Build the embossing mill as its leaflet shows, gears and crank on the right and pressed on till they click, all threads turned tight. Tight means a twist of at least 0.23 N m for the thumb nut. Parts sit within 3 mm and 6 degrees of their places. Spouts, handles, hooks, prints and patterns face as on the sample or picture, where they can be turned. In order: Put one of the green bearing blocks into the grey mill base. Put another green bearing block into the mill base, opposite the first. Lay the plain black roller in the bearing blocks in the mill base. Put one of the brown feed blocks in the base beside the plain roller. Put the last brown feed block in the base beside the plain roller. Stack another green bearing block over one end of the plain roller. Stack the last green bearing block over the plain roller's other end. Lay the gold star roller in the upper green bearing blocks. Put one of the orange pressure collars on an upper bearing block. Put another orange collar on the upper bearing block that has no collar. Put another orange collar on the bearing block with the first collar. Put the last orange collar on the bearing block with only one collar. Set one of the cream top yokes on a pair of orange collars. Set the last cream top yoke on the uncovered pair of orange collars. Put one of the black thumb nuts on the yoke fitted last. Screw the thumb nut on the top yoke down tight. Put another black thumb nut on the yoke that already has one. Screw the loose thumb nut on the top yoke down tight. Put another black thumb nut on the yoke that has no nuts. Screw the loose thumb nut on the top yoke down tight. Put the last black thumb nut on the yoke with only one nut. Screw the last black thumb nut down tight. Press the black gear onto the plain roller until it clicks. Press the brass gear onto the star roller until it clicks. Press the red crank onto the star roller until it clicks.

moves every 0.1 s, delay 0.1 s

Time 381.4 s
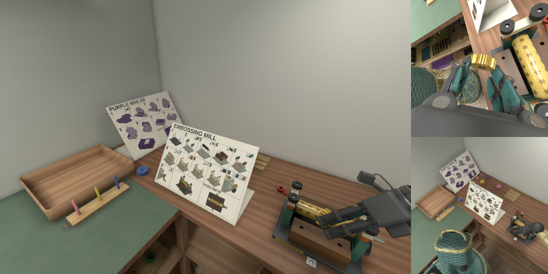C528 R587600321445580525580541543043e680574203

R554494493513487492500
R554497494513487492500
R553502495512487491500
R552509497512488491500
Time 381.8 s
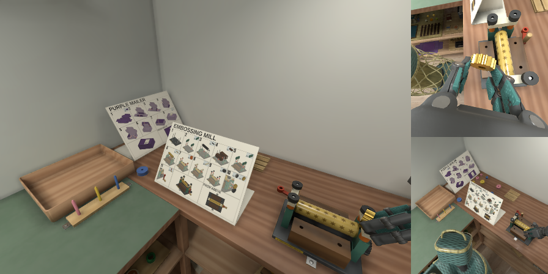C528 R607598318449581530574525562043e680576191

R549517499512488491500
R544527501511488491500
R538535504510489491500e499515488
R528540507508492493500
